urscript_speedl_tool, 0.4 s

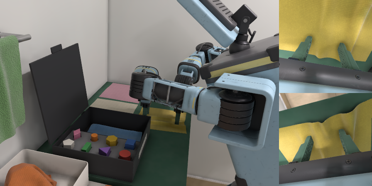R 231 616 1093, -1 100 0, -22 0 -98, 59. L 71 615 1133, 0 100 -1, -21 -1 -98, 60. Base. Camera 629, 2 40 92, 100 -6 0

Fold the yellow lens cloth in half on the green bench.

speedl(in_tool([0.000, 0.000, 0.000, 0.00, 0.00, 0.00]), a=5) # right
rq_move(116) # right
speedl(in_tool([0.000, 0.015, -0.012, 0.01, -0.02, 0.01]), a=5) # left
rq_move(127) # left
set_base([0.000, 0.000, 0.000])
